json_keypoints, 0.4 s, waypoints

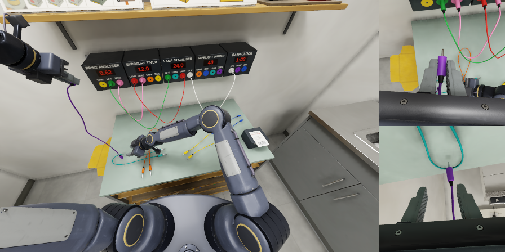R 406 339 95, 5 79 -62, -100 6 0, 42. L 457 414 502, 58 0 -82, 0 -100 0, 12. Base. Head 0 50. Camera 50 2 740, 64 0 -77, 0 -100 0
{"right": {"points": [400.8, 244.4, 168.7, 437.2, 336.8, 94.6, 375.2, 340.4, 94.6]}, "left": {"points": [388.1, 413.8, 599.6, 457.2, 398.0, 501.5, 457.2, 430.1, 501.6]}, "base": [0.0, 0.0, 0.000], "head": [0.000, 0.871]}

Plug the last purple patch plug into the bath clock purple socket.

{"right": {"points": [403.5, 247.9, 161.8, 442.3, 339.5, 87.7, 380.3, 344.4, 87.5]}, "left": {"points": [387.3, 413.2, 593.4, 456.6, 403.4, 495.4, 456.6, 423.5, 495.5]}}
